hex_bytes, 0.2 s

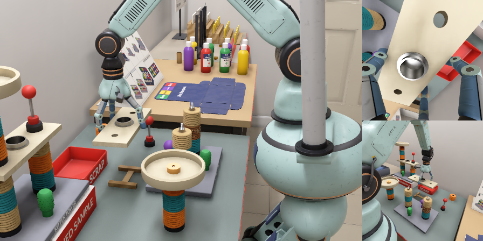R -196 519 1155, 1 100 0, -98 1 20, 111, tips 0 -81 144, 44 31 148, -45 31 147. Base. Camera 706, 0 40 92, 100 0 0

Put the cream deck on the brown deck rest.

8138359D680080080054B800800800800800800800800800800800800
